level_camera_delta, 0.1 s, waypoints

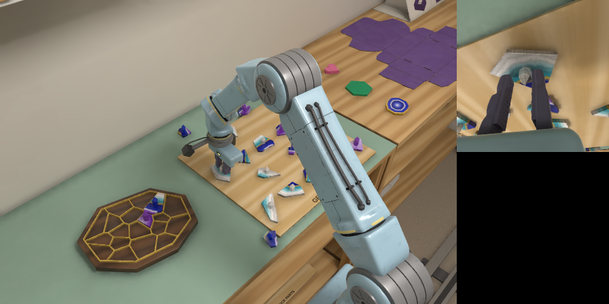R -27 845 858, -1 100 0, -60 0 80, 24. Base. Camera 884, 0 68 73, 100 0 0

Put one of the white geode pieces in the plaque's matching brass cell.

R500507500500500499500
